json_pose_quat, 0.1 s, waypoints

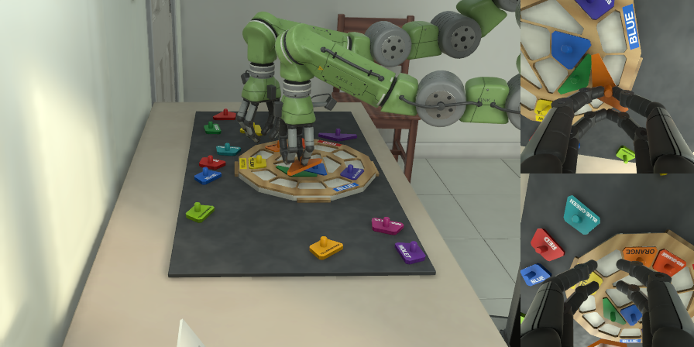R 651 -4 82, 0 0 -100, -75 -66 0, 26, tips 18 -21 146, 18 21 147, -18 21 147, -18 -21 147. L 548 158 91, -1 0 -100, -40 92 1, 6, tips 18 12 145, 18 -10 145, -18 -5 143, -18 4 142. Base. Camera 430 1423 632, 14 -90 -42, -99 -16 2
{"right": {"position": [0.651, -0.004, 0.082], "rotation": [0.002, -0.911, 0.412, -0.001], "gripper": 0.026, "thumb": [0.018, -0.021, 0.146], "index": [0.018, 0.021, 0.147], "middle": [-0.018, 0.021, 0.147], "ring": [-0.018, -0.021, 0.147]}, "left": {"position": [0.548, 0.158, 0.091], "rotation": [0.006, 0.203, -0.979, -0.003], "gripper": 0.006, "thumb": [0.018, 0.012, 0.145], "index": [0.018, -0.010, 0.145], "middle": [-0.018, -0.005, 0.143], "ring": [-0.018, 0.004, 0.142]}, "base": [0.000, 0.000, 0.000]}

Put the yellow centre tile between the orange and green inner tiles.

{"right": {"position": [0.654, -0.024, 0.083], "rotation": [0.001, -0.924, 0.382, -0.001], "thumb": [0.018, -0.022, 0.146], "index": [0.018, 0.020, 0.146]}, "left": {"position": [0.569, 0.140, 0.091], "rotation": [-0.001, 0.228, -0.974, 0.000], "gripper": 0.000, "thumb": [0.018, -0.012, 0.132], "index": [0.018, 0.025, 0.122], "middle": [-0.018, 0.023, 0.124], "ring": [-0.018, -0.024, 0.123]}}
